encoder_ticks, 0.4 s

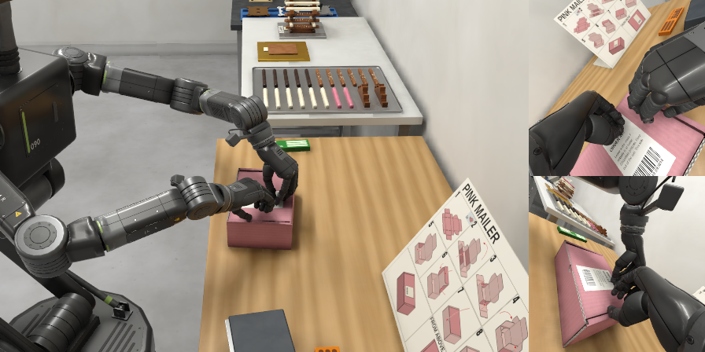R joints 73 26 -67 75 93 -38 -29, 623 13 99, 20 37 -91, 43 80 43, 20, tips 15 30 124, 21 65 126, 4 65 125, -12 66 122, -27 67 109. L joints 78 20 -61 68 53 -71 30, 661 85 94, -7 -7 -100, -97 23 5, 0, tips 14 -41 123, 22 -51 125, 4 -49 125, -12 -52 122, -28 -54 109. Torso joints 236. Base. Camera 954 -1036 896, -23 81 -54, 96 28 0
2882,2338,1283,2899,3109,1612,1713,20,15,30,124,21,65,126,4,65,125,-12,66,122,-27,67,109,2937,2274,1349,2824,2657,1235,2392,0,14,-41,123,22,-51,125,4,-49,125,-12,-52,122,-28,-54,109,236,0,0,2048

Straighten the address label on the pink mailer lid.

2923,2377,1280,2956,3077,1579,1801,64,15,3,124,21,80,126,4,79,125,-12,79,122,-27,81,109,2959,2309,1371,2876,2678,1184,2397,50,14,-14,125,21,-80,126,4,-78,125,-13,-80,122,-28,-78,110,236,0,0,2048
